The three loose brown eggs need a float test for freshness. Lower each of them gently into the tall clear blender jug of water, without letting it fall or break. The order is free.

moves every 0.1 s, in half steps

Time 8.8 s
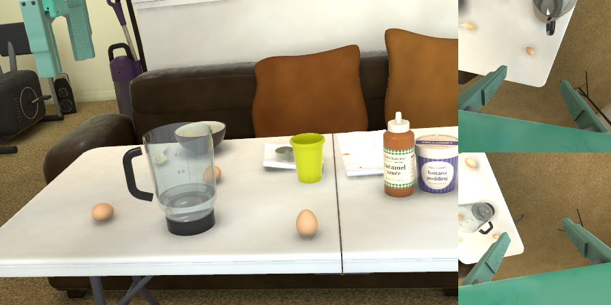C520 R443533427500600500486500401104e361497387 L412548518500600500486500401104e332521483

hold
B504499498
B515498492
B530496484
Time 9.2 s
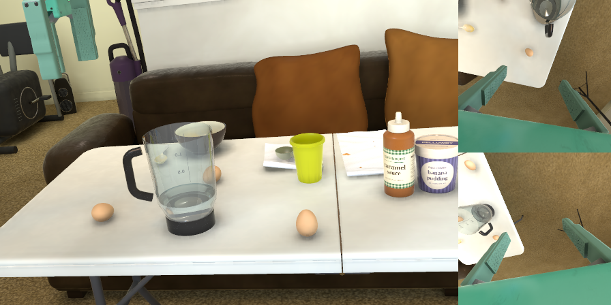C520 R446534424500600500485500401104e363497387 L416548516500600500485500401104e335521482

B545494476
B555492471
B559490468
B561490468
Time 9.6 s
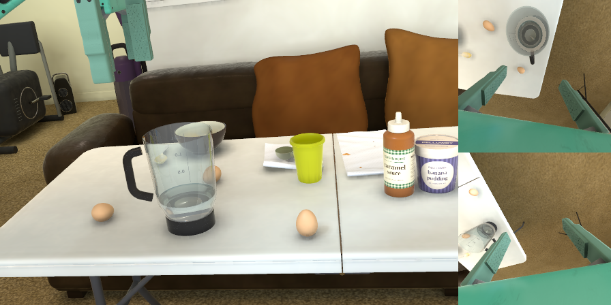C520 R468533407500600500476500403104e380497377 L446548501500600500476500403104e359521475

B557491470
B550492473
B537494479
B522497487
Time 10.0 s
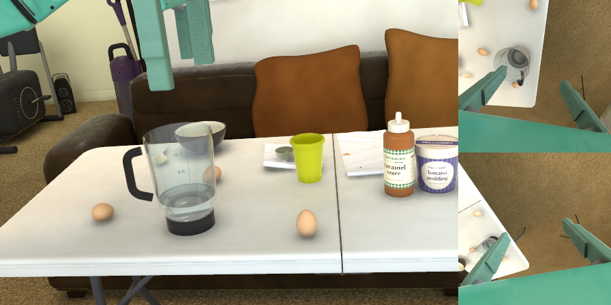C520 R485533390500600500470500405104e396497367 L470548486500600500470500405104e383521465

hold
hold
hold
hold
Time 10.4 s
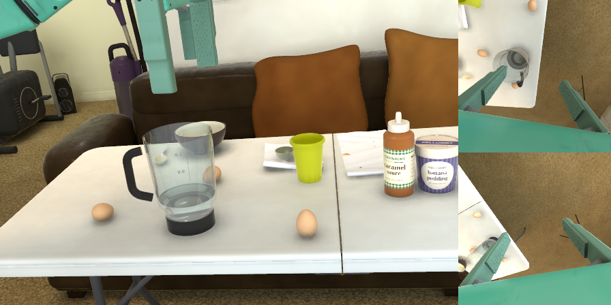C520 R485533390500600500469500405104e398497366 L470548486500600500469500405104e386521464

hold
hold
L500506518500494500460
L500514540500486500460
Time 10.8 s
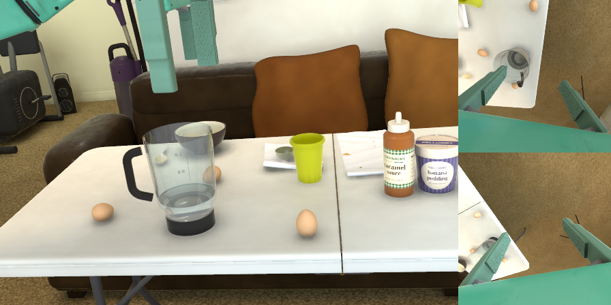C520 R485533390500600500469500405104e398497366 L471548486500600500470500404104e386521464

L500526567500476500460
L499534583500470500500
L500540594500466500500
L500542598502466499460
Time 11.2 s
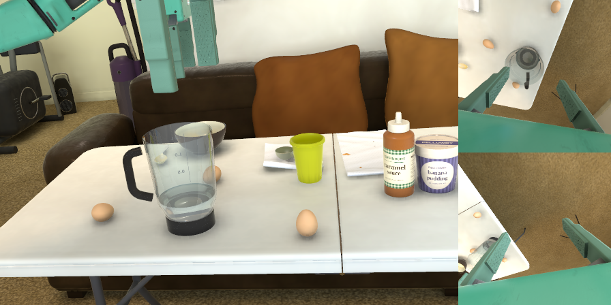C520 R485533390500600500469500405104e398497366 L471556504500600499493499400089e390525466

L501548600502464499462
L500552598502464499500
L499556597502464499500
L500558594502464499500
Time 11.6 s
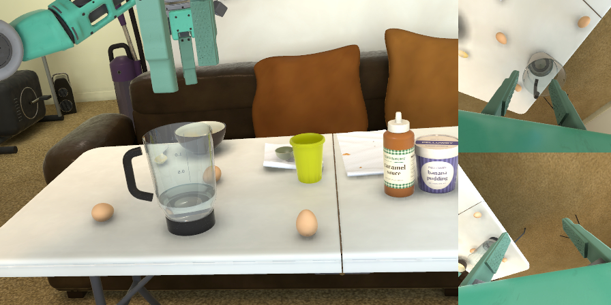C520 R485533390500600500469500405104e398497366 L471566524500600499517499402055e396529471

L499562592501462502500
L501564591503462501500
L500568585502464499500
L501574582502464499500
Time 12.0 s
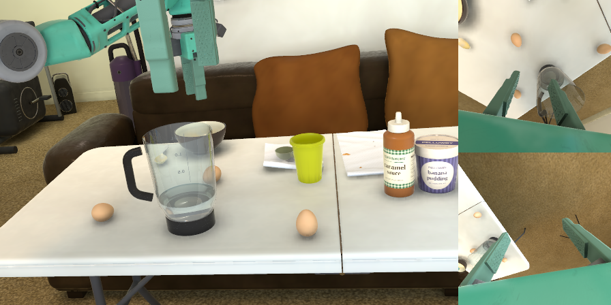C520 R485533390500600500469500405104e398497366 L470580542500600499542499409055e401532479

L499578579502464499500
L501580573502464499500
L501586564502464499500
L501594560502464499500
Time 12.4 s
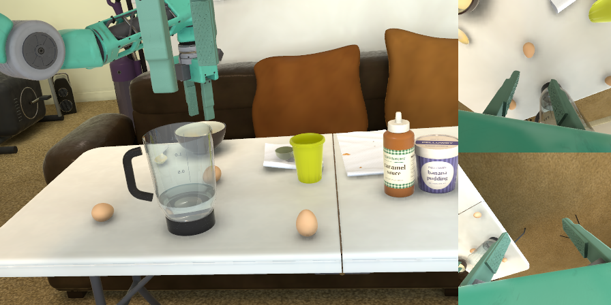C520 R485533390500600500469500405104e398497366 L470596556500600499564500423055e406534486

L500592549502466499500
L500588536502468499500
L501574520502474499500
L503562510502480499500
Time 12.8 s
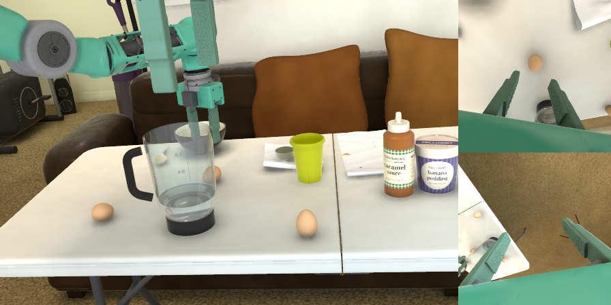C520 R485533390500600500469500405104e398497366 L470613563500600499578500437055e409535492

L502542504502486499500
L501526502502492499500
L500512500502496499500
hold
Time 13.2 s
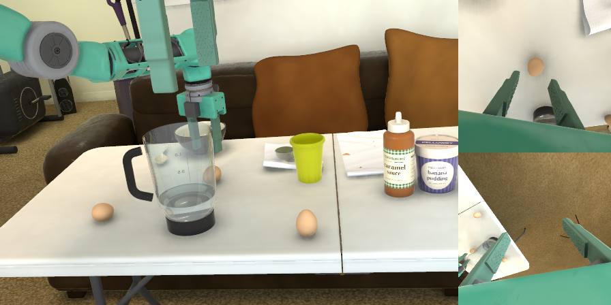C520 R485533390500600500469500405104e398497366 L470618563500600500581500442055e410535493

hold
L502516499
L503534501500498500500
L502550499
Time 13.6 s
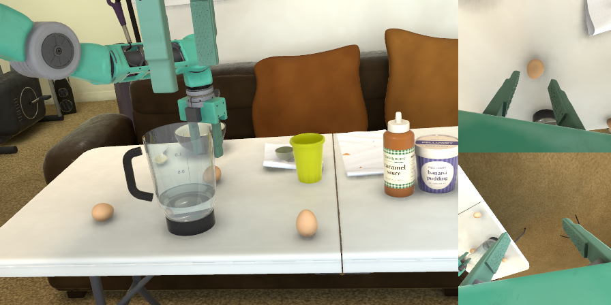C520 R485533390500600500469500405104e398497366 L471621563500600500582500442055e411536494

L501552502500498500500
L500550500500498500500
L500544500
L500536500
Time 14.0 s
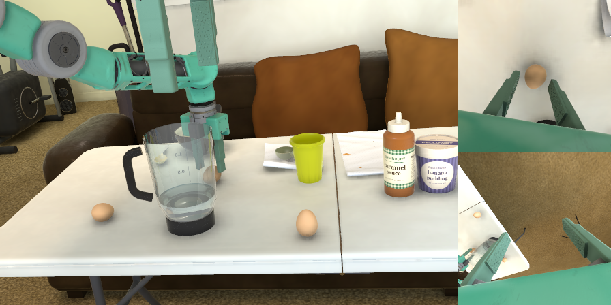C520 R485533390500600500469500405104e398497366 L471632564500600500582500443055e413536496

L500530500
L501520502
L500514500
L500506500
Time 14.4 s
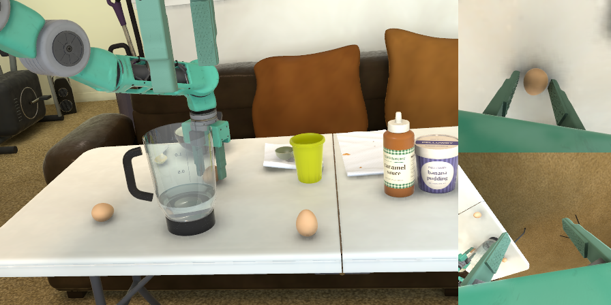C520 R485533390500600500469500405104e398497366 L471636564500600500582500443055e414536497

hold
hold
L502498499500500500482
L501496497
hold
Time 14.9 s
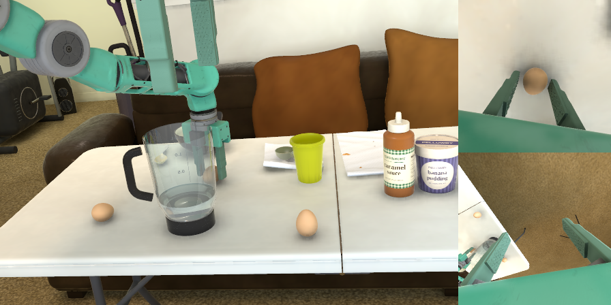C520 R485533390500600500469500405104e398497366 L471635563500600500582500443055e414536497

hold
hold
hold
hold
